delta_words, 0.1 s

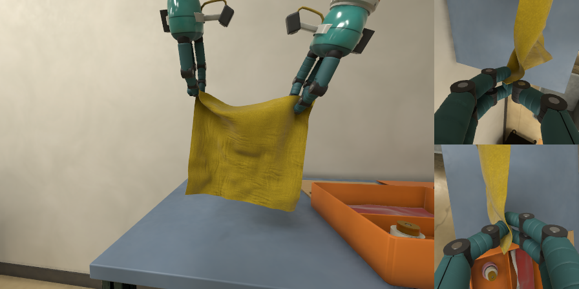R 159 -53 315, -25 87 43, 18 -39 90, 0, tips 0 -5 144, 12 4 146, -12 4 146. L -47 -96 351, 7 87 49, -12 49 -86, 0, tips 0 4 145, 12 -3 148, -12 -1 146. Base. Head 8 4. Camera 245, 0 7 100, 100 0 0

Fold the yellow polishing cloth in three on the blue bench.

R right 5 up 2 away 2 tipaway 1 cw 1 tipright 6t500513493i500489495m500489495 L down 11 tipaway 0t500484490i500517491m500512494 B500500500
